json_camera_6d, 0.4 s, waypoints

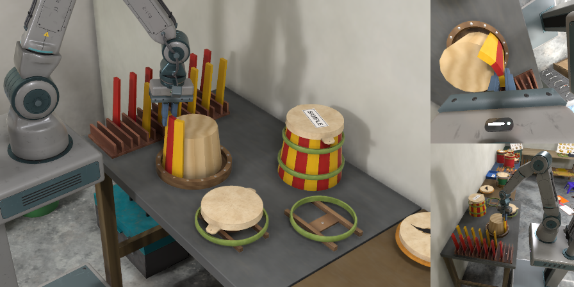R -128 -62 1763, -12 81 57, -96 5 -27, 10. Camera 1071, 1 -84 -54
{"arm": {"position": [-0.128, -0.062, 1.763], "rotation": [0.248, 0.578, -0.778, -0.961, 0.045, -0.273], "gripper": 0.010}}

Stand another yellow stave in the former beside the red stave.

{"arm": {"position": [-0.128, -0.061, 1.762], "rotation": [0.248, 0.579, -0.777, -0.961, 0.045, -0.273], "gripper": 0.032}}
